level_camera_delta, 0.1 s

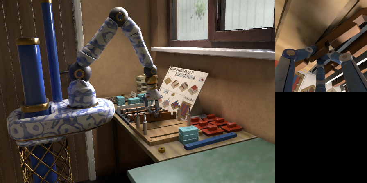R 77 422 1298, 6 100 2, -47 0 88, 8, tips 0 -19 146, -1 7 140, -10 3 146. Base. Camera 468, -1 21 98, 100 4 0

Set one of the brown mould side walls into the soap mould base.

R499501499500500500513t502531480i484484483m522477478 B500500500
